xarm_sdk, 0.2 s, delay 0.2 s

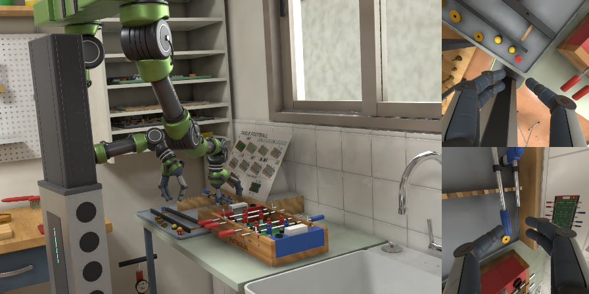R 604 80 98, 57 -8 -82, 81 -12 58, 33, tips 0 -26 145, 12 25 147, -12 25 147. L 312 80 156, 0 -1 -100, 36 -93 1, 33, tips 0 26 146, 12 -25 147, -12 -25 146. Base. Camera -653 -1521 589, 60 79 -13, 79 -61 -7
right.set_servo_cartesian([604.0, 80.1, 98.4, 144.8, -0.2, 81.9])
right.set_gripper_position(225)
right.move_thumb(0.0, -25.9, 145.1)
right.move_index(11.5, 24.6, 146.6)
right.move_middle(-11.5, 24.5, 146.5)
left.set_servo_cartesian([311.9, 79.7, 156.1, 179.7, 0.1, 21.1])
left.set_gripper_position(224)
left.move_thumb(0.0, 25.8, 145.8)
left.move_index(11.5, -24.5, 146.6)
left.move_middle(-11.5, -24.6, 146.3)
base.move(0.0, 0.0, 0.0)

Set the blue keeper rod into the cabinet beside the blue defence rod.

right.set_servo_cartesian([604.3, 80.4, 65.5, 144.9, -0.2, 81.9])
right.set_gripper_position(224)
right.move_thumb(0.0, -25.1, 145.1)
right.move_index(11.5, 24.7, 146.5)
right.move_middle(-11.5, 24.6, 146.5)
left.set_servo_cartesian([312.0, 79.6, 156.1, 179.7, 0.1, 21.1])
left.move_thumb(0.0, 25.9, 145.8)
left.move_index(11.5, -24.6, 146.6)
left.move_middle(-11.5, -24.5, 147.1)
base.move(-0.1, -0.1, 0.0)
